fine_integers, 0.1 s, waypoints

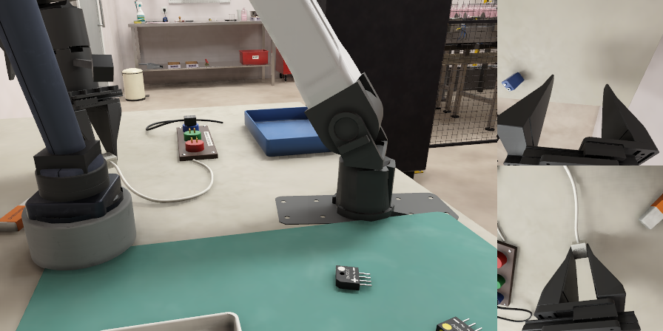R 163 24 36, -11 -10 -99, -68 73 0, 19. L 397 296 114, -6 -4 -100, -5 100 -3, 75. Camera -360 -160 220, 93 -2 -36, -3 -100 -2
16258,2431,3569,11057,-27946,829,1931,39739,29567,11396,775,-30841,540,7500

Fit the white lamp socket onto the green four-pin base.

17486,1927,5096,8057,-28974,439,949,39739,29564,11395,774,-30841,540,7500
